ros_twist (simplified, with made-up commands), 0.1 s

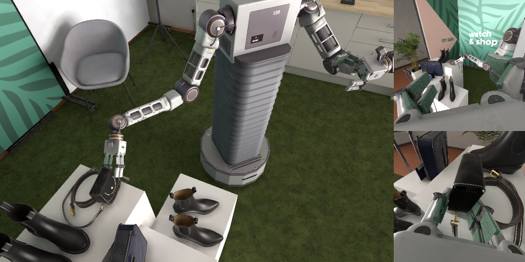R 390 -886 57, 78 -36 -51, -52 -83 -21, 45. L 534 67 428, -22 -97 -9, -95 19 24, 112. Camera 1056 -718 1021, -60 22 -77, 36 93 -2

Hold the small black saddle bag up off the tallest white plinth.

right_twist: {linear: {x: 0.000, y: -0.006, z: -0.003}, angular: {x: -0.01, y: -0.04, z: 0.00}}
right_gripper: {position: 0.035}
left_twist: {linear: {x: 0.001, y: 0.001, z: -0.004}, angular: {x: 0.00, y: 0.00, z: 0.00}}
left_gripper: {position: 0.112}
